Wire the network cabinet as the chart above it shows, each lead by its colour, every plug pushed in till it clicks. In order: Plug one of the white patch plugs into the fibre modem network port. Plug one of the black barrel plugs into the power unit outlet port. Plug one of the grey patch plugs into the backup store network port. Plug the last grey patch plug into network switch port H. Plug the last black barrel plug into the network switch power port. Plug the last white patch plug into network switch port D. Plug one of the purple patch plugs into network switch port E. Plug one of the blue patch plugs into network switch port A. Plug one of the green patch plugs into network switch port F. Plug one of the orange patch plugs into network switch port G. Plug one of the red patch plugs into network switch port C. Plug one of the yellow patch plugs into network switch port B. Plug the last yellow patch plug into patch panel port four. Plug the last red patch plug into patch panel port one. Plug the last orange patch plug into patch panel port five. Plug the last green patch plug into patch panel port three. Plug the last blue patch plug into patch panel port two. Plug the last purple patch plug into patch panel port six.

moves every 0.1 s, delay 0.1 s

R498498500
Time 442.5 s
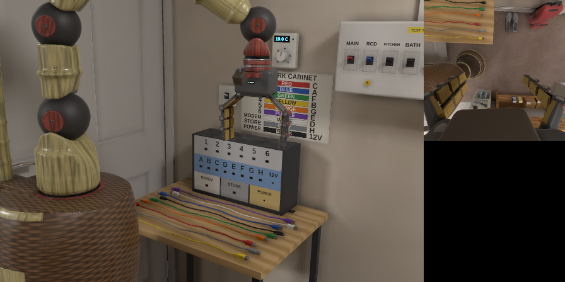C515 R525570500500600500586500449132e433452513

R498500500
R498505500e502507500
R498512499e501515500
R498519499e501521500
R499523500e503523500
R499526500e504523500
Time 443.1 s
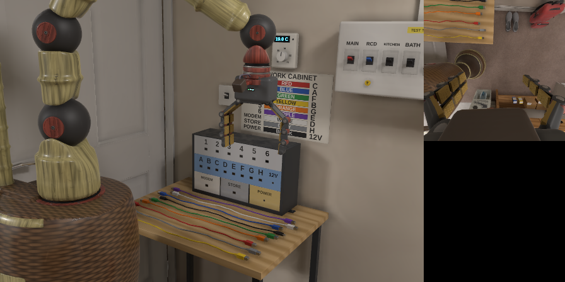C515 R525575500500600500586500449132e433457513

R498524500e503523500
R498520499e501522500
R498519499e500522500
R498519500e501522500
R499520500e502522500
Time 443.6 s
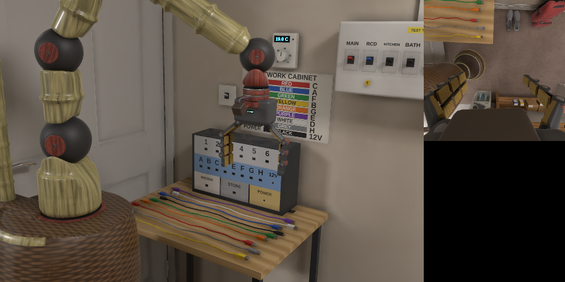C515 R524588500500600500586500449132e433469513

R499519500e502522500
R499520499e502522500
R498520499e501522500
R498519500e501522500
R498519500e501522500
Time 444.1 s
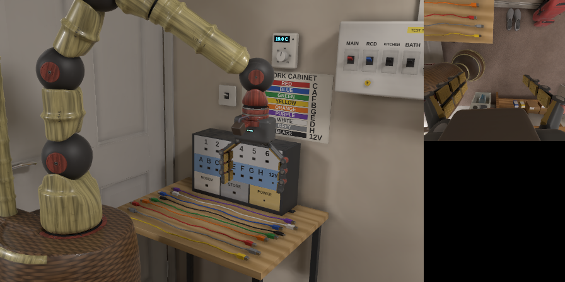C515 R525599500499600500586500449132e433480513

R499518500e501521500
R499514499e499520500
R499506500e499513500
hold
hold
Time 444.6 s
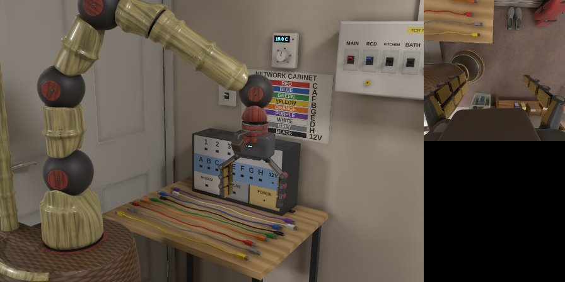C515 R525608500499600500586500449132e433490513

hold
hold
R498500500500500500460
R496500505500499500460
R494502512500497499460
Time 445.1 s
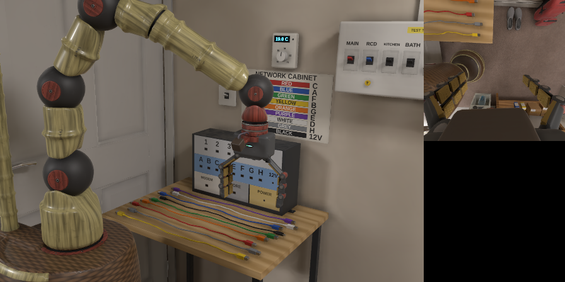C515 R525608500500600500586500449132e433490513

R490505523501494499500
R487508533502491499500
R484509543502489499460
R482511549502487499460
R480513551502486500460
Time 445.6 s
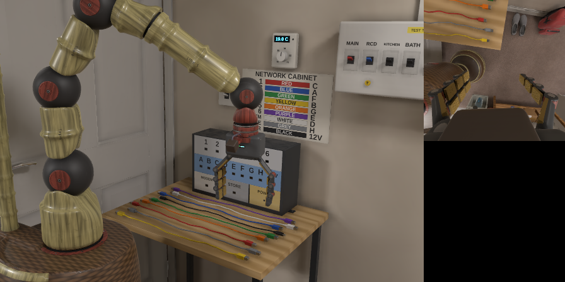C515 R520611514501600501592500460115e429489516

R480513551503486500460
R480513552503487500460
R480512552503487500460
R480512552503486500460
R480513552503486500460
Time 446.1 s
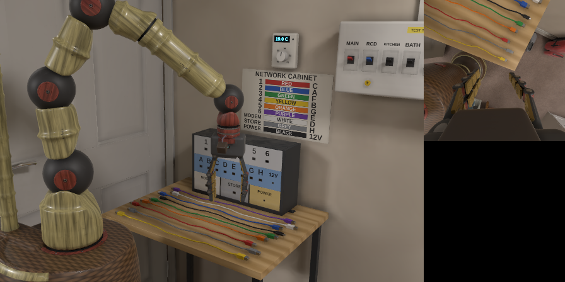C515 R510619541501600503599500483070e425490521

R480513552504487500461
R480513552504487500500
R480512552503486500500
R480512552503486500500
R481512552504486500500
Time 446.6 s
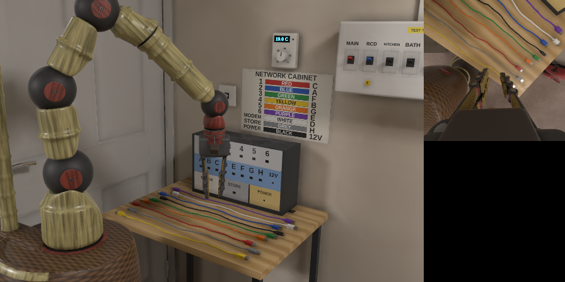C515 R500626568500600507600500507024e427491528

R481513552504487501500
R481513552503487501500
R481513552503486501500
R481512552503486501500
R481512552504487501500
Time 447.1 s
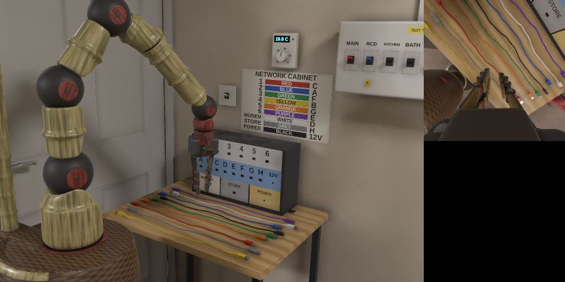C515 R491633592497600509596500529021e432495539

R481512552504487501500
R481513551503486501500
R481513552503486501500
R481513552503486501500
R481512552503487502500
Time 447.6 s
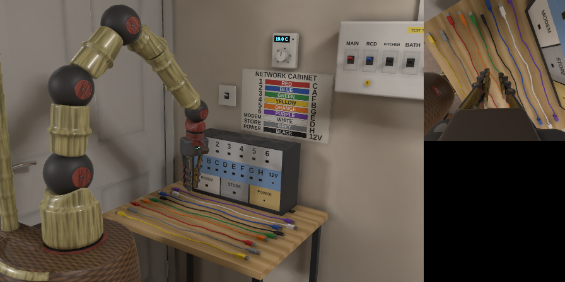C515 R480641622493599511585500553021e436501555

R481512551503487502500
R482513551503486502500
R482513551503486501500
R483513549503488501500
R485513544503489501500
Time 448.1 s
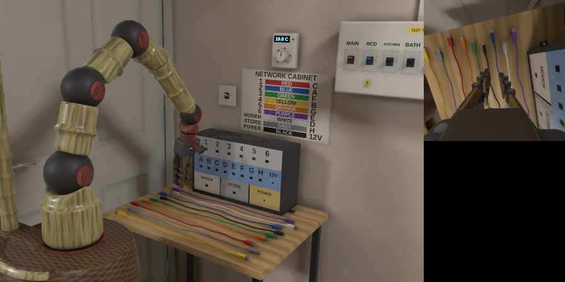C515 R471648646487599511571501571021e438511573

R488514533502491502500
R492513523502493501500
R497509512
R499505505
R500502500
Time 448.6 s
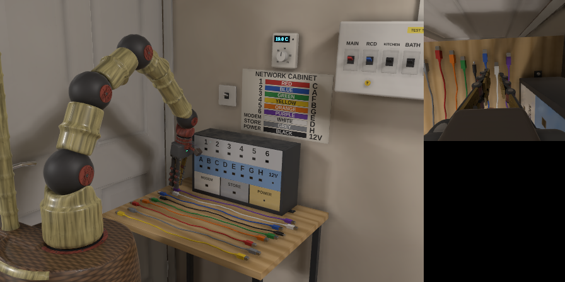C515 R464656665484598511558500581021e438520585

hold
hold
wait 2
R501498498
R501497497
hold
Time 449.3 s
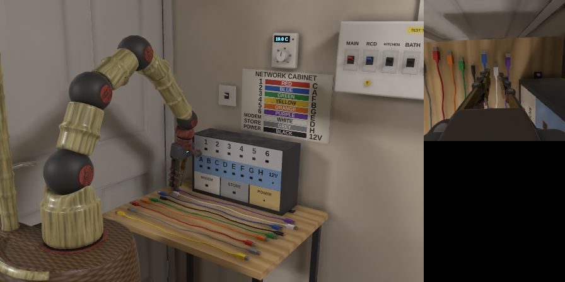C515 R464657666484598512558500581021e439521585

hold
hold
R502502500500499501500
R503507500
R503513500500499500500
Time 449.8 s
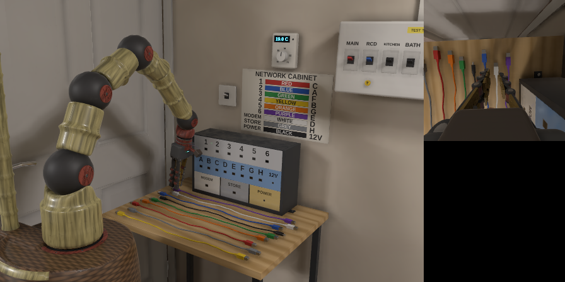C515 R464657665484598512558500582021e439521585

R502516501500499500500
R501516500
R501513499
R500508498
R500503499
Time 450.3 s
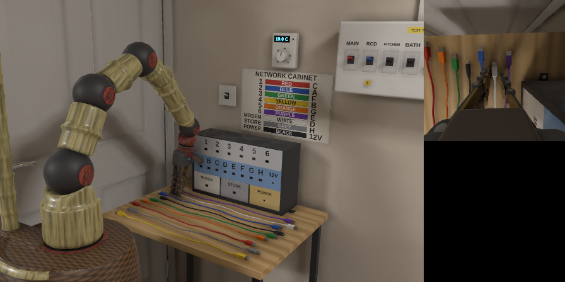C515 R466665666483598511557501582021e441526589

R500502499
hold
hold
R501501499
R501500499501500500478
hold
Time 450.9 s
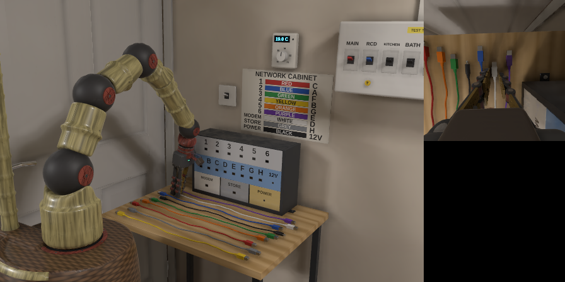C515 R466665666483598511557501582022e441527589

hold
hold
hold
R501499500
hold
hold
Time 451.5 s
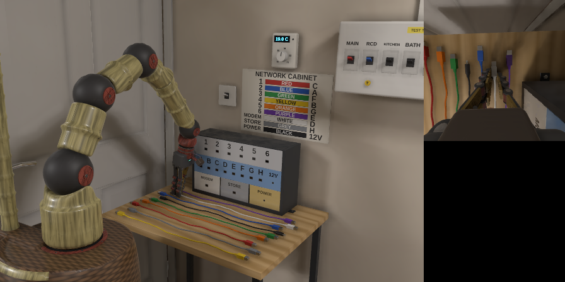C515 R466665666483598511557501582013e441527589

hold
hold
R500498499
R499496498
R498492497
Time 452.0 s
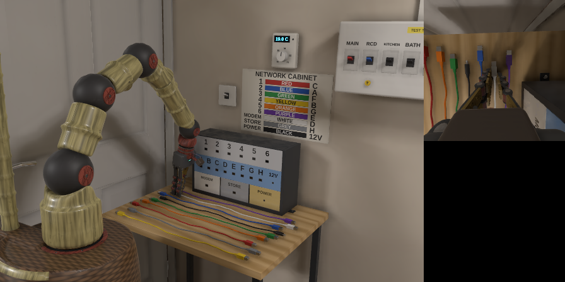C515 R466665666483598511557500582012e441526589

R497486495500502500500
R497482493500504500500
R497480493500508500500
R497481493500511500500
R497483494500515500500
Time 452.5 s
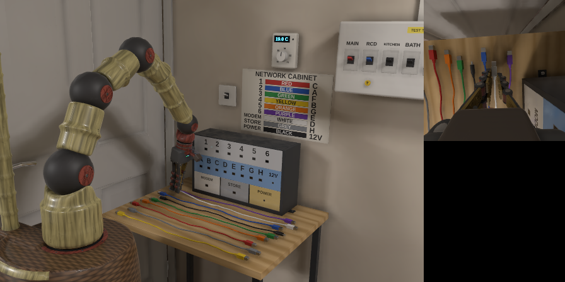C515 R464659664484598513562500579012e439521585

R497485493499518501500
R498486494499519501500
R498485493500519500500
R498485493500518500500
R498485492500519500500
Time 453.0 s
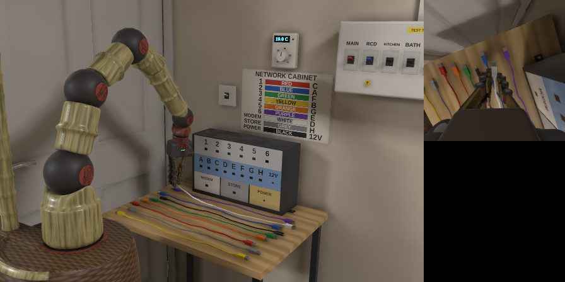C515 R463652661488598517583500556012e435514579

R499485491500519500500
R500484491500519500500
R501485490500518500500
R502485490500519500500
R505487490499519500500
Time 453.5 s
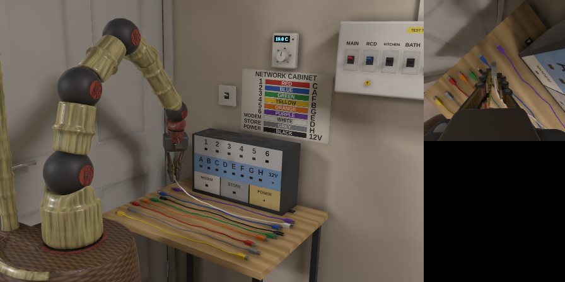C515 R462645657495598520597500525012e431508572

R509488491499519500500
R514491492500519500500
R517494493500519500500
R518499494500519500500
R519504497500519500500
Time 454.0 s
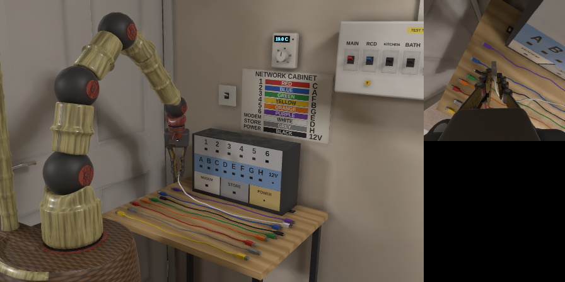C515 R467640654501598520600500494012e430505567

R520509499500519500500
R520512499500519500500
R521515498500518500500
R520517498500517499500
R519517500500514499500
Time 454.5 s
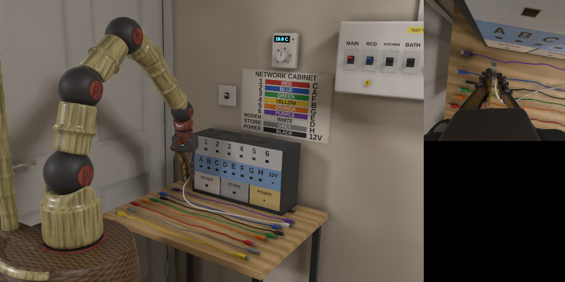C515 R478646653508598518590501457012e434508571

R517516502500511499500
R513514504501507500500
R509510505
R505506503500501500500
R504503502
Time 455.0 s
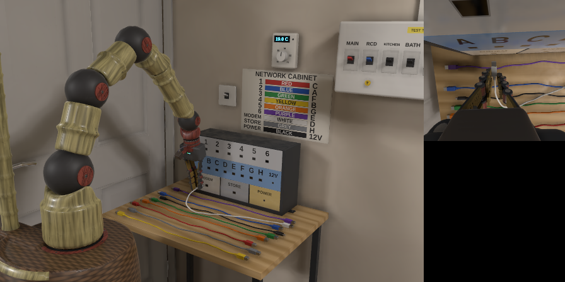C515 R485654655511598516582501443012e439514577

hold
R500499499501500499500
R500498499
hold
hold
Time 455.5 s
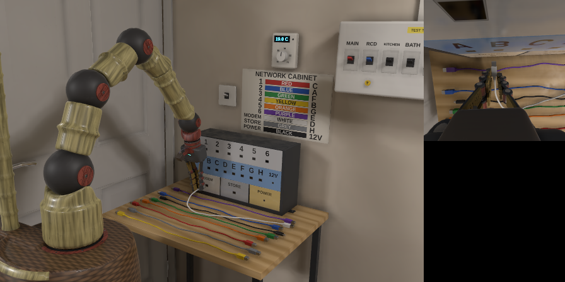C515 R487656656512598517582500442012e440515578

R501499501
R502499503499499500500
R503499505
R504498506
R504498505
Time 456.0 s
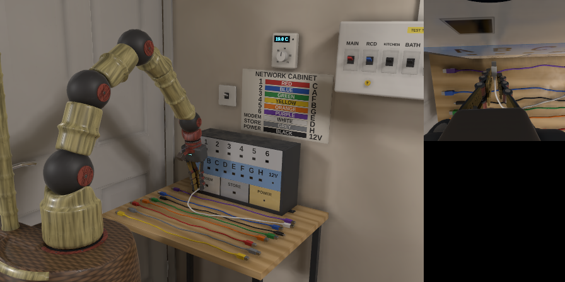C515 R487656658512598516582499443012e440516579

R504498503
R504498503501500499500
R504497504
R505497506
R507497508
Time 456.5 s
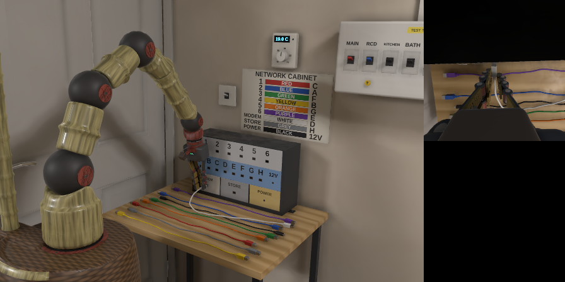C515 R489656660512598516582499443012e441518581

R507497509
R507496510
R507496509
R505496506
R503497503
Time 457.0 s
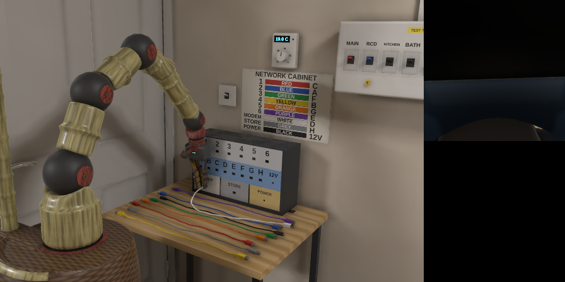C515 R490656662512598514582499443012e442520583

R501497501
R500498499
R499498498
R499498497
hold
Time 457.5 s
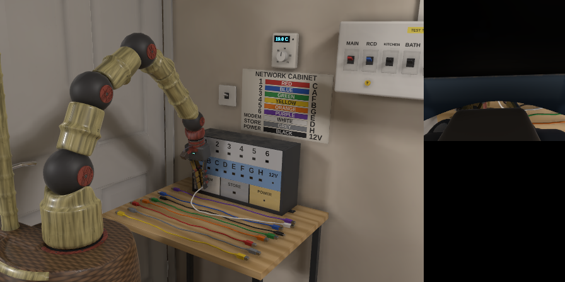C515 R490656662512598516582499443012e442519582

hold
R499497498500500501510
hold
hold
hold
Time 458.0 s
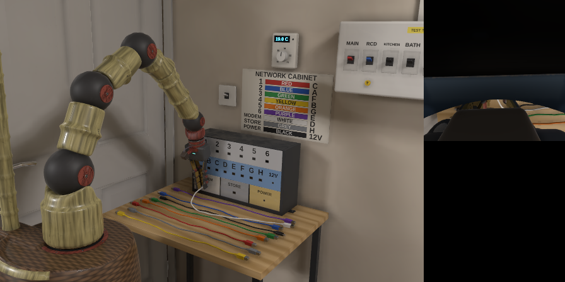C515 R490656662512598516582499443012e442518581

hold
hold
R501498498
R500494497
R500488494500502500500
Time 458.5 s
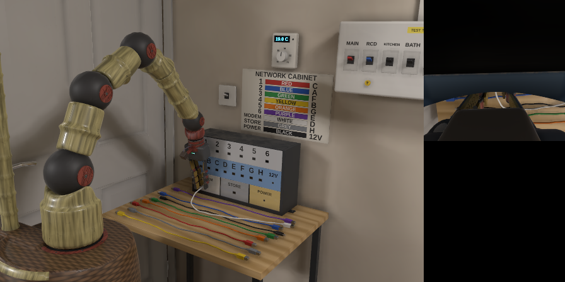C515 R490656662512598516582500443022e441518581

R500482490500505500500
R504479483500509500497
R508480475500513500500
R513484469500516500500
R517490465500517500500
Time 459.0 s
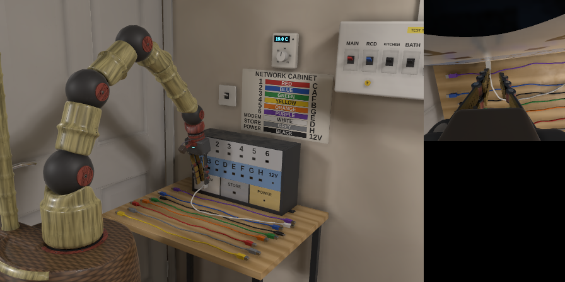C515 R491649657514598515577499436022e439512575

R521496462499518500500
R523500462499519500500
R525501462499520500500
R526502463500519500500
R527503464500519500500
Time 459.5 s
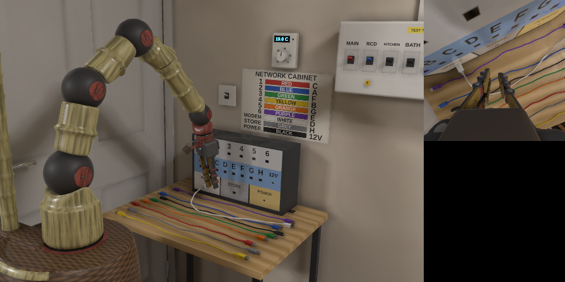C515 R502646637518598510549500413019e442509567

R528502465500519500500
R529502466499519500500
R530502467499519500500
R530503467500519500500
R530503467500519499500
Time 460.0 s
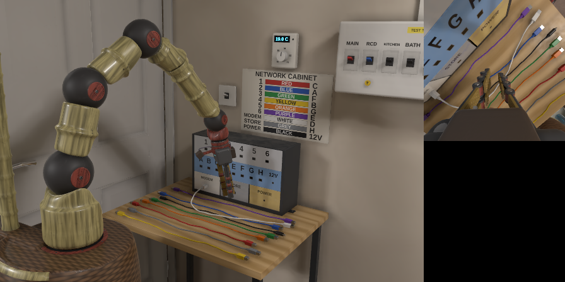C515 R517648619519598503517500401019e449510561

R530503467499519499500
R530502468499519500500
R530502469500519500500
R530502469500519499500
R530503468500519499500
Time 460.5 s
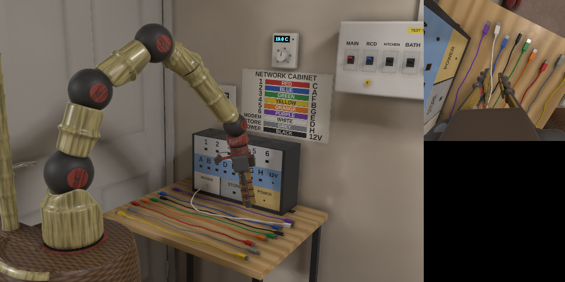C515 R534650602519598497482500402019e458513557

R530503468500519499500
R529503470500518499500
R525504472499517500500
R520505476499514500500
R514507482500510499500
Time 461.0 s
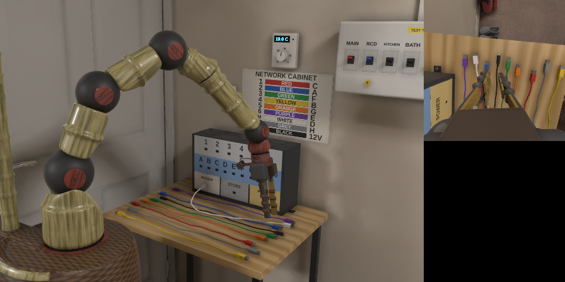C515 R549653586517598491451500413019e467517553

R508507489500506499500
R503505495500503499500
R500503498
R499501499
hold
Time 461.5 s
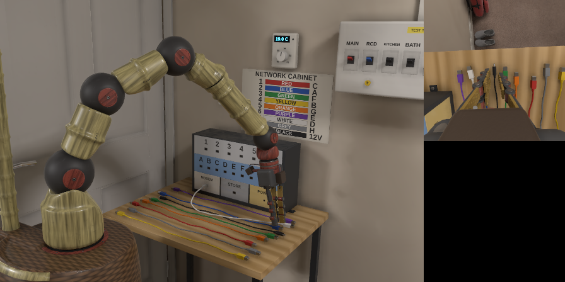C515 R554657581516598489442501419019e472521552

hold
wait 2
R498498500
R497498501
R497498501
hold
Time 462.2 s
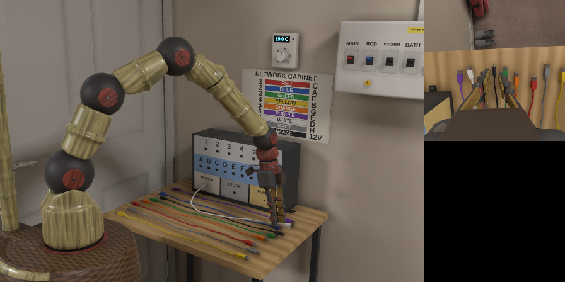C515 R554657581516598489442501419019e471521552

hold
R498501500
R498505500499500500500
R498511501
R499515501
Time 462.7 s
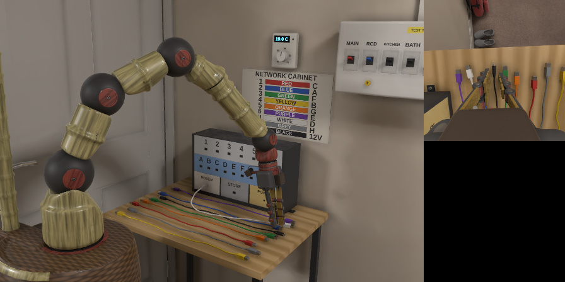C515 R553659582516598488442500419019e472521553

R498514500
R499510500
R499506500
R499503500
hold
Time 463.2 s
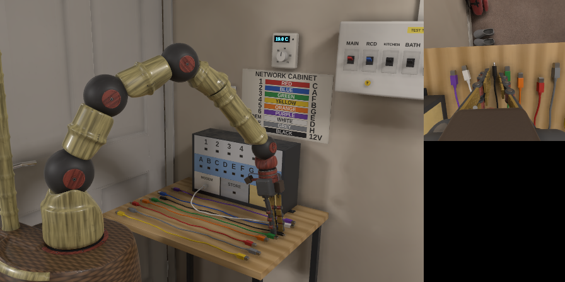C515 R553665582516598488442500419019e474525554

hold
R498500500
R498499501500500500480
hold
hold
hold
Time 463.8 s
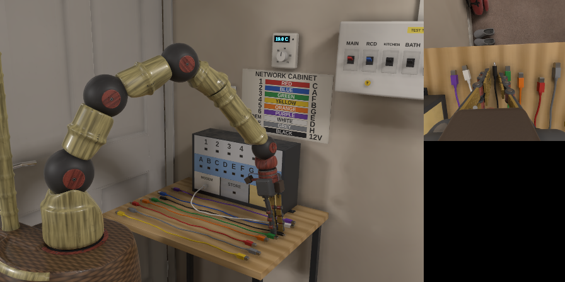C515 R554665582516598489442500419019e474525554

hold
R498498499
R498498499
hold
hold
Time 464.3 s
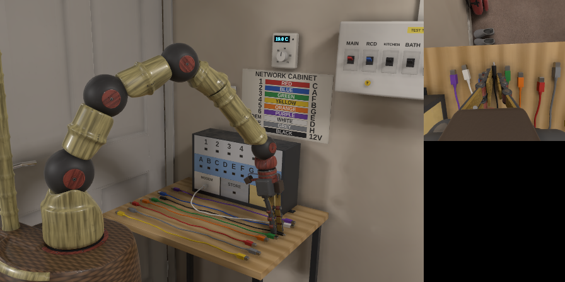C515 R553666582516598489442500419010e474525554

hold
R499497500
R499494500
R499491500500499499500
R498486499500498499500
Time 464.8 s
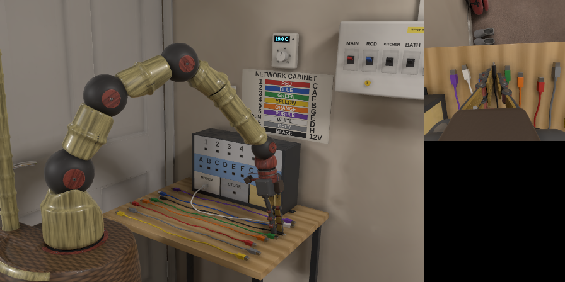C515 R553665582516598488442500418010e474525554

R497482498500496500500
R496479497500492500500
R494479495500488500500
R492480494499485500500
R491482493499483500500
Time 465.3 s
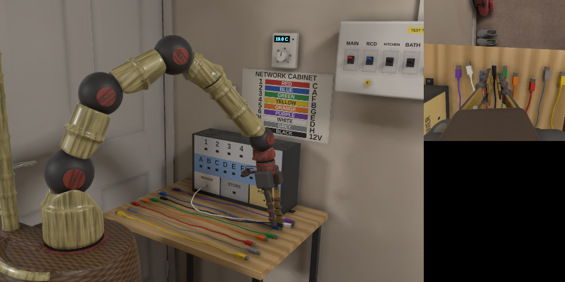C515 R552657581518598491452500412010e469519551

R489484493500481500500
R488484493500481501500
R486484494500481501500
R485484496500482500500
R484484499500482500500
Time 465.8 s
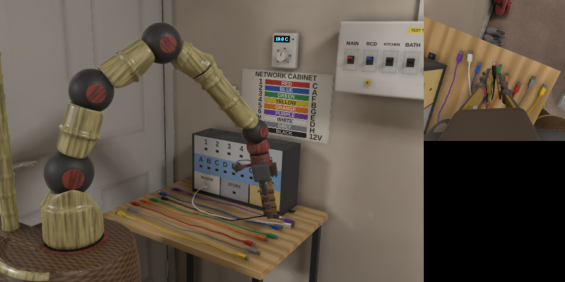C515 R548650578520598496480500402010e462511546

R484484502500481500500
R484485506500481501500
R484487510500481501500
R486489515500481500500
R487492519500481500500
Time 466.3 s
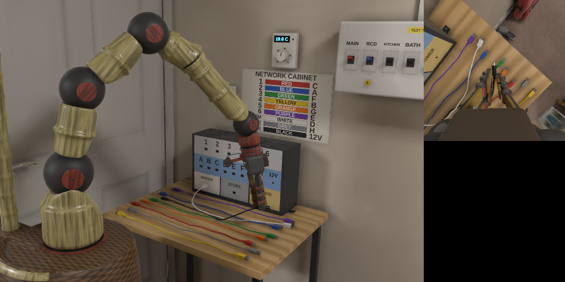C515 R539642580520598503517500401010e454505542

R490495522500482500500
R493497525500482500500
R495501527500481500500
R498505528501481500500
R500509529501481500500
